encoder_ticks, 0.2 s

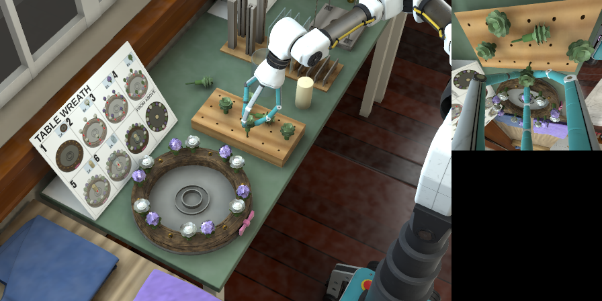R joints 79 49 -91 118 73 -63 -79, 570 -79 897, 19 33 -92, -87 50 0, 35, tips 0 -24 198, 20 12 199, -21 13 199. Torso joints 378. Base. Camera -1 936 2229, 33 -52 -78, -85 -53 -1
2944,2603,1009,3391,2879,1337,1150,35,0,-24,198,20,12,199,-21,13,199,378,0,0,2048

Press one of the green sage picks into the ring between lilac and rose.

2995,2558,1040,3366,2947,1282,1134,20,0,-13,195,6,3,194,-5,3,193,378,0,0,2048
